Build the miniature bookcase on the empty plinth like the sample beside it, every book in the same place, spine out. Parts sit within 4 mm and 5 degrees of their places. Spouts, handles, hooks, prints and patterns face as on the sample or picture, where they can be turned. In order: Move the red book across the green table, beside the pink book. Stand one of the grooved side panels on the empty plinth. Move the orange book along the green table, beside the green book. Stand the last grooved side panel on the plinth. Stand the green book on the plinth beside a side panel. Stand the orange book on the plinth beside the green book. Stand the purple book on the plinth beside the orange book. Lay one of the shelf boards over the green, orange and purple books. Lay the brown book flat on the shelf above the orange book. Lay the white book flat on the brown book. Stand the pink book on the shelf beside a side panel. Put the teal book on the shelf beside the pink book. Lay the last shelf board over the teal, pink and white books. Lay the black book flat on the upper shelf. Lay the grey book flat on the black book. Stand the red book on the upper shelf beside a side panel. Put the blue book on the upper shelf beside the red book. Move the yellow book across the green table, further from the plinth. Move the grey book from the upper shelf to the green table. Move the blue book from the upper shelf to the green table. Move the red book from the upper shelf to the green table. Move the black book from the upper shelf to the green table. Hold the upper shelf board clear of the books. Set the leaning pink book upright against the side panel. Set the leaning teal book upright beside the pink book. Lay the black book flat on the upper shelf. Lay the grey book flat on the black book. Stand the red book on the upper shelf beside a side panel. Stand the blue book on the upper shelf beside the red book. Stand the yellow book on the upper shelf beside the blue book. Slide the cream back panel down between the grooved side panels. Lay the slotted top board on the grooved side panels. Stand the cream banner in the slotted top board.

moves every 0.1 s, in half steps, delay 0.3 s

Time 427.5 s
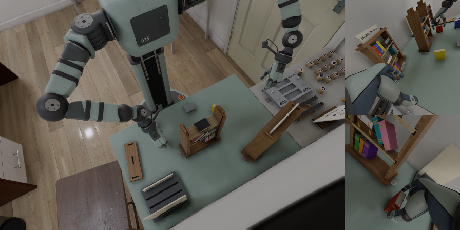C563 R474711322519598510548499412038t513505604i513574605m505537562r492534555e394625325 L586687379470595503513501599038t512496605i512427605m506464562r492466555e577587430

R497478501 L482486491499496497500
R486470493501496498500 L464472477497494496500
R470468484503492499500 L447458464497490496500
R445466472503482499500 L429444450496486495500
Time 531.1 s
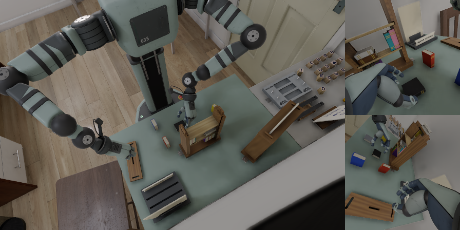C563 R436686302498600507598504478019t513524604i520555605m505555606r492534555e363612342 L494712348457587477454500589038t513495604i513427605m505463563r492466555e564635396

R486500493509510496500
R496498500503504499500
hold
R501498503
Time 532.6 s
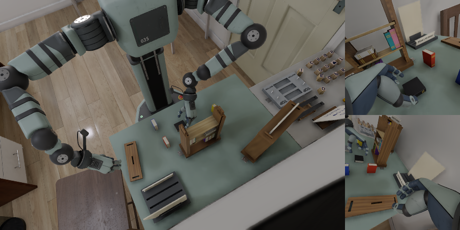C563 R426687295514595527589500454019t513524604i520555605m505555606r492534555e361614345 L494713348456587477455500589038t513495604i513427605m505463563r492466555e564635397

L504530502
L504526502500502500500e493518501
L504518502
L501508503500502500500
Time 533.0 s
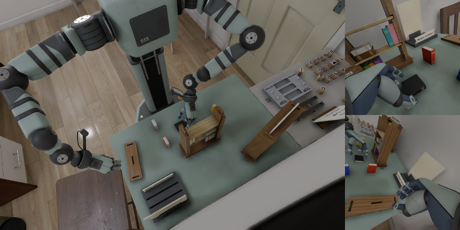C563 R426687295514595527589500454019t513524604i520555605m505555606r492534555e361614345 L495717348457587478455500589038t513495604i513427605m505463563r492466555e563636396

hold
L501500503
hold
Lt500499501
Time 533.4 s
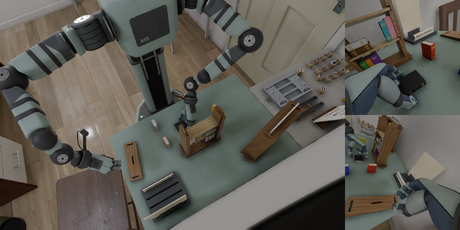C563 R426687295514595527589500454019t513524604i520555605m505555606r492534555e361614345 L495720348456587479456500590037t513495604i513427605m505463563r492466555e562638396

Lt500497500i500503500
Lt500495500i500506500
Lt499495500
Lt499495500i499506500
Lt499495500i499505500
Li500505500
Lt499496500i500505500
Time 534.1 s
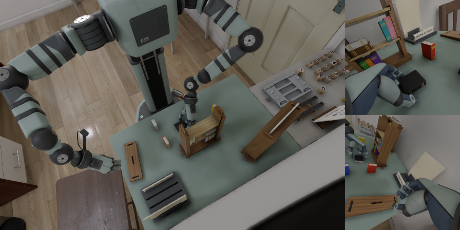C563 R426687295514595527589500454019t513524604i520555605m505555606r492534555e361614345 L495720348456587479456500590032t513492604i513431605m505463563r492466555e562638396

Lt499496500i500505500
Lt499496500
Lt500497500
Lt500492499i501508499m500500498r500500498
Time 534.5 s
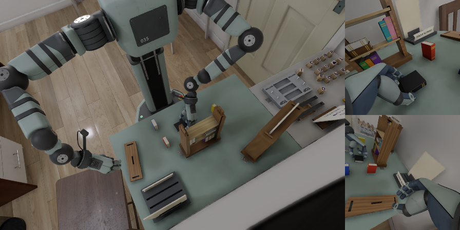C563 R426687295514595527589500454019t513524604i520555605m505555606r492534555e361614345 L495720348456587479456500590026t513488604i513436605m505463563r492466555e562638396

Lt501487498i502512497m500500497
Lr500500497
Lt500486498i501513497m500500497
L499498502m500500497r500500498
L499486502i501513498r500500498
L502468501t500488499i501511499m500500497r500500498
L505438498t500493499i501507499r500500498
L506412496497500501500t500494499i501506499m500500498r500499498
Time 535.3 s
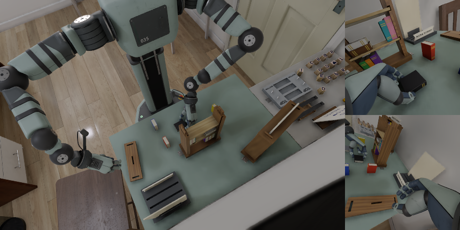C563 R426687295514595527589500454019t513524604i520555605m505555606r492534555e361614345 L495720348456587479457500590023t513487604i513438605m505463559r492466552e562638396

L508390493m500499499
L511380488499500502500
L521380477t501492499i501507499r500499500
L529384465t501491499i501509499m500500499r500499499e505410498
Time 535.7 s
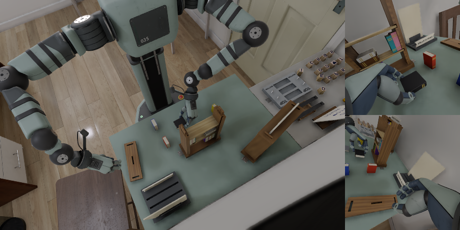C563 R426687295514595527589500454019t513524604i520555605m505555606r492534555e361614345 L496708347456587478456501590024t513487604i512438605m505463555r492466550e566631398

L537410449501498498500t501489499i501510498e503432511
L546436436501496498500t501491499i501509499m500500498e503452511
L545464429501496498500t501494499i501506499m500500499e500478504
L536488435m500500501
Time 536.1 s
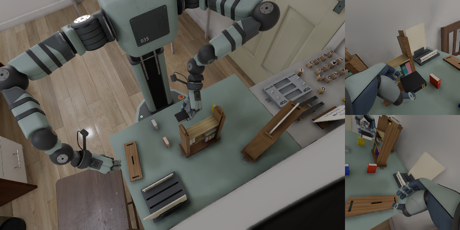C563 R426687295514595527589499454019t513524604i520555605m505555606r492534555e361614345 L499682342455586477456501590024t513487604i513438605m505462555r492465549e569613398

L521508455i500506499r500500501
L507516477500498500500
L499512493
hold
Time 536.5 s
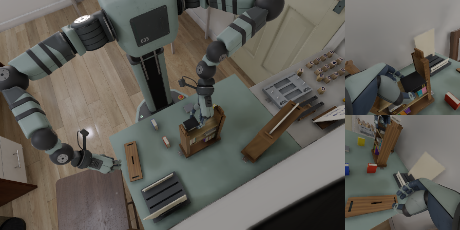C563 R426687295514595527589500454019t513524604i520555605m505555606r492534555e361614345 L509673327457587477454501589024t513487604i513438605m505463553r492464548e569607399

hold
hold
hold
L500502500499502506500
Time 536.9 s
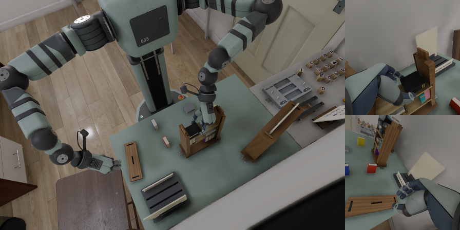C563 R426687295514595527589500454019t513524604i520555605m505555606r492534555e361614345 L509675323457587477454501589024t513487604i512438605m505463555r492464549e568609398

L501506498496504512500
L502510501496504512500
L501510503496504507500
L501506503498502504500
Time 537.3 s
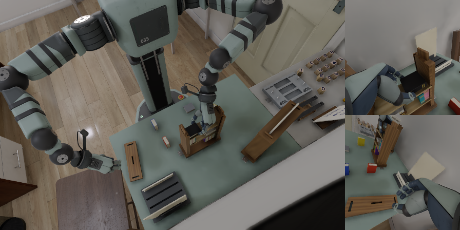C563 R426687295514595527589499454019t513524604i520555605m505555606r492534555e361614345 L509676323454586477454500589024t513487604i512438605m505463555r492464549e568610398

hold
hold
hold
hold
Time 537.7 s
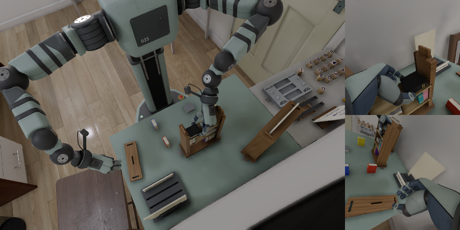C563 R426687295514595527589500454019t513524604i520555605m505555606r492534555e361614345 L509678323450583476456499590024t513487604i512438605m505463555r492464549e571613401

Lt500495500i501504500
Lt500498500i500502500
Lt500501500i500499500
hold
Lt500501500i500499500
Lt500501500i500499500
Lt500503500i500497500
Lt500506500i500492500m500500502r500501502
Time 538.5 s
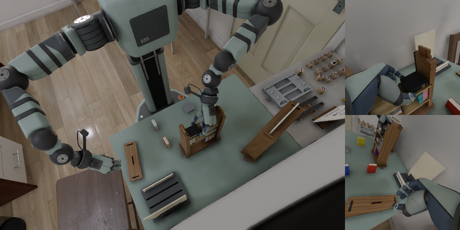C563 R426687295514595527589500454019t513524604i520555605m505555606r492534555e361614345 L509678323450583476456499590027t513489604i512436605m505463555r492464549e571613401

Lt500507500i500491500m500501504r500501504
Lt500504500m500500505r500501504
Lm500500505r500501504
Lm500500504r500501503
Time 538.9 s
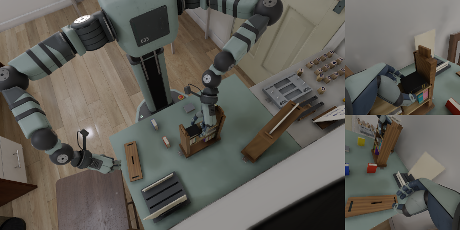C563 R426687295514595527589500454019t513524604i520555605m505555606r492534555e361614345 L509678323450583476456499590033t513492604i512431605m505463556r492465550e571613401

L501498503
L503488504
L504474506
L505462516504500502500
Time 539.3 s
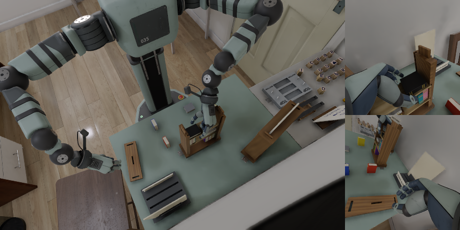C563 R426687295514595527589500454019t513524604i520555605m505555606r492534555e361614345 L509678323450583476456499590038t513495604i512426605m505463561r492466555e571613401

L506454532508500502500
L508442556512500504500
L509438574515500506500e518458543
L510452581514502507500
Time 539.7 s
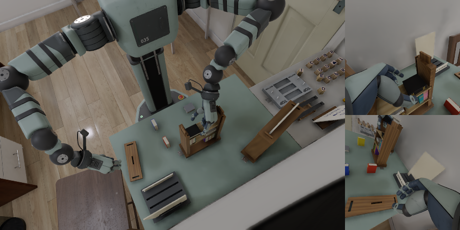C563 R426687295514595527589500454019t513524604i520555605m505555606r492534555e361614345 L510672325449583478456497590038t513495604i512426605m505463562r492466555e571610402

L507476578509504509500
R501498503 L503512569500506509500
L499546558488510510500
L494578555483512511500
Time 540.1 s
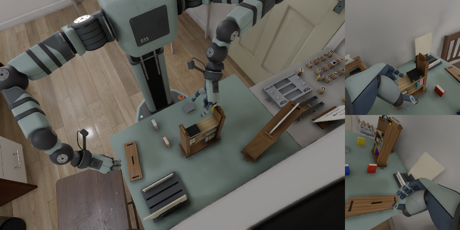C563 R426687295514595527589499454019t513524604i520555605m505555606r492534555e361614345 L511661341445582486457486589038t513495604i512426605m505463562r492466555e575601412

L492598554480508508500
L492604559483502503500
L490606564489496499500
L488602563493490496500e487596556
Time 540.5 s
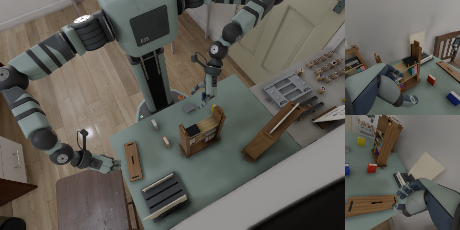C563 R426687295514595527589500454019t513524604i520555605m505555606r492534555e361614345 L510673353438577484465491593038t513495604i512426605m505463562r492466555e582612426

L489602562494486495500
L494592551496486494500
L495582540498490495500
L496556521499494497500
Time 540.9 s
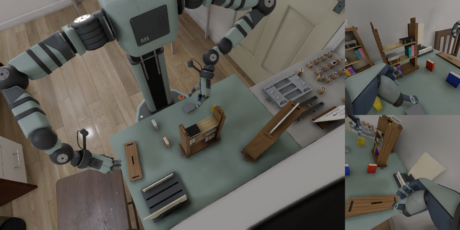C563 R426687296514595527589499454019t513524604i520555605m505555606r492534555e361614345 L508693365439576477462498592038t513495604i512426605m505463562r492466555e582634440

L498532508
L499516502
L499504502
hold
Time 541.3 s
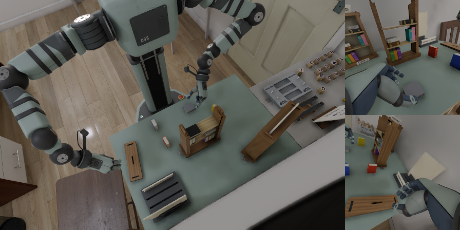C563 R426687296514595527589500454019t513524604i520555605m505555606r492534555e361614345 L507712373444578472455500589038t513495604i512426605m505463562r492466555e577648443

hold
hold
L499506502
L499514502
L499524502497500501500
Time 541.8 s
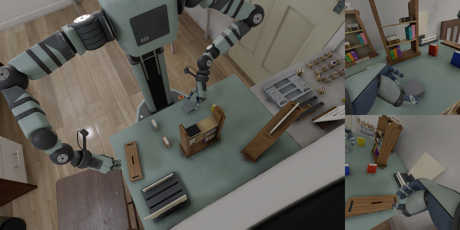C563 R426687296514595527589500454019t513524604i520555605m505555606r492534555e361614345 L507713373444578471455500589038t513495604i512426605m505463562r492466555e576649443

L499530502
L497526501
L499518502
L499508502
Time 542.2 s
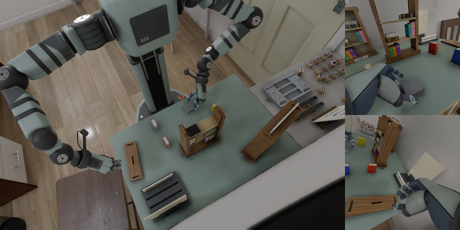C563 R426687295514595527589500454019t513524604i520555605m505555606r492534555e361614345 L507717373444577471454501589038t513495604i512426605m505463562r492466555e575651442

hold
hold
Lt499498500i500501500
Lt499494500i500504500
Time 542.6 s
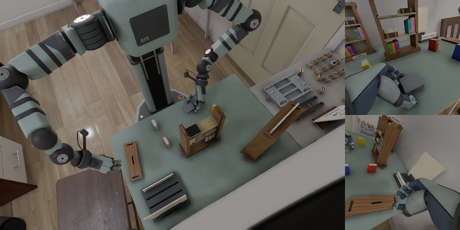C563 R426687295514595527589500454019t513524604i520555605m505555606r492534555e361614345 L506720373444577471455501589038t513495604i512426605m505463562r492466555e574653441

hold
L502500501i501504500
Lt499495500i500505500
Li500505500
Lt499496500i500505500
Lt499496500i500505500
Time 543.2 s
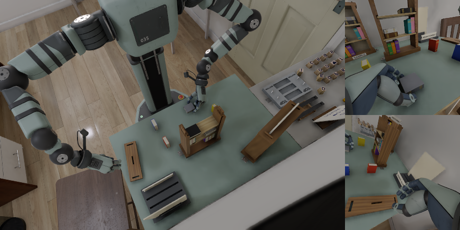C563 R426687296514595527589500454019t513524604i520555605m505555606r492534555e361614345 L506720373444577471455501589031t513491604i513431605m505463562r492466555e574653441

Lt499496500i500505500
Lt499496500i500505500
hold
Lt500492499i501508498m500500498r500500499
Lt500487498i501513497m500500497r500500497
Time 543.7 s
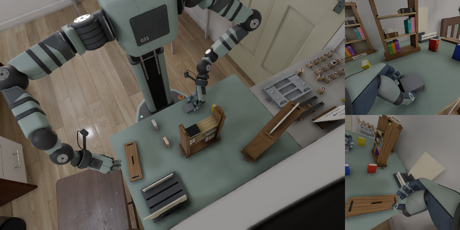C563 R426687295514595527589500454019t513524604i520555605m505555606r492534555e361614345 L506720373444577471455501589025t513488605i512437606m505463562r492466555e574653441

Lt500488498i501510498
Lt500487498i501510498m500500497
Lt500489498i502509498m500500497r500500498
L499498502t499493499i501505499r500500498
L500488500t499495500i501504500m500500497r500500498
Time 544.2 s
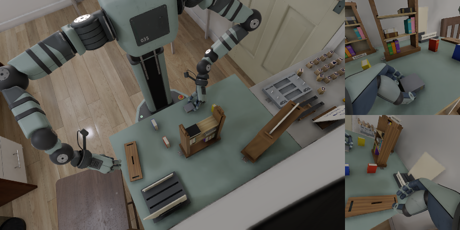C563 R426687296514595527589500454019t513524604i520555605m505555606r492534555e361614345 L506720373444577471455501589024t514487604i512438605m505463559r492466552e574653441

L499470497r500499498
L497448480500498500500e509484496
L491428461t501495499e512478481
L486412444503498499500e514464455
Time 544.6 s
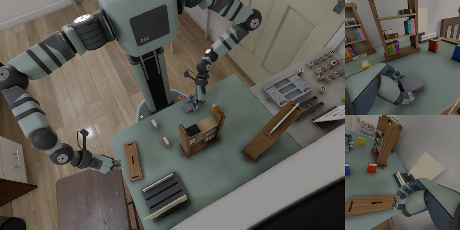C563 R426687295514595527589500454019t513524604i520555605m505555606r492534555e361614345 L506719373444577471455501589024t513487604i513437605m505463556r492466551e574652441

L483404433503498499500
L485410434503498499500
L486416439
L492416437500496500500i500506499
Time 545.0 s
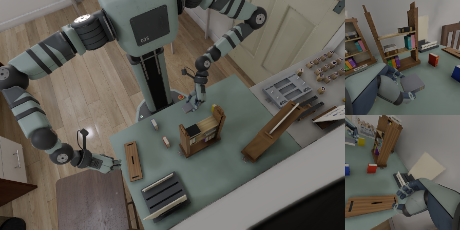C563 R426687296514595527589499454019t513524604i520555605m505555606r492534555e361614345 L504705364444578470453500588024t513487604i513437606m505463555r492465549e577647437

L496412428503496499500t501493500i500508499r500499499
L507416425503498499500t501492499i500509498m500499499e476416425
L520426422500500500500t501490499i501510498
L530450428499504502500t501491499i501508498m500499498r500499499
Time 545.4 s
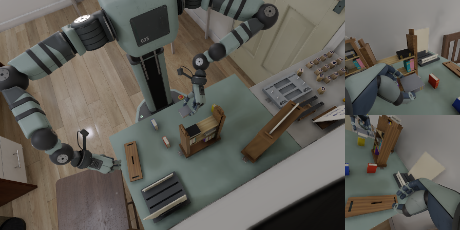C563 R426687295514595527589500454019t513524604i520555605m505555606r492534555e361614345 L501683347445578469451500587024t513487604i513437606m505463555r492465549e578631417

L536474433497506501500t501495499i501504499m500500499
L531496448m500500501
L516512468497502501500r500501501
L505516487t500495500
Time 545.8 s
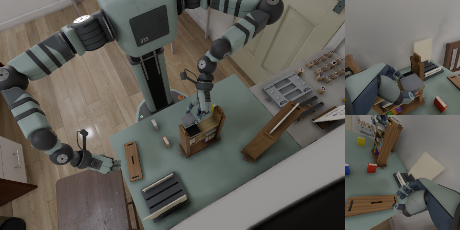C563 R426687295514595527589500454019t513524604i520555605m505555606r492534555e361614345 L506669330445578470453500588024t513487604i512438605m505462554r492464548e574617407

hold
L500502504
hold
hold
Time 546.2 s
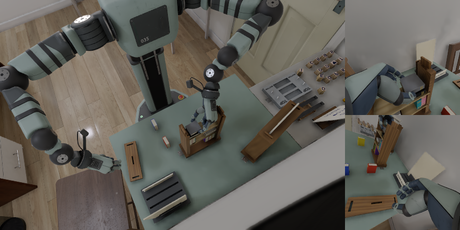C563 R426687295514595527589500454019t513524604i520555605m505555606r492534555e361614345 L509671323444577470454501589025t514487604i513437605m505462555r492464548e574618406

hold
L500504500499502506500
L499508497496504512500
L501512498497504510500
L502512501499502506500
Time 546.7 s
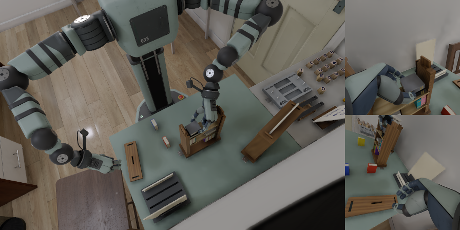C563 R426687295514595527589500454019t513524604i520555605m505555606r492534555e361614345 L509671323444577470454501589025t514487605i513437605m505462555r492465549e574619406

hold
L501502503
Lt500493499i500506499m500501500
Lt500492499i501508499
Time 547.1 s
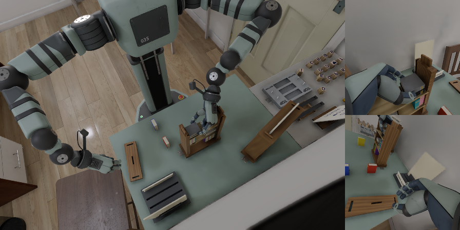C563 R426687295514595527589500454019t513524604i520555605m505555606r492534555e361614345 L508674323438573471456499590025t514487605i513437605m505462555r492465549e575622408

Lt500491499i501509499m500500499r500499499
Lt500490499i501510499
Lt500488498i501511498m500499498
Li501512498r500500499
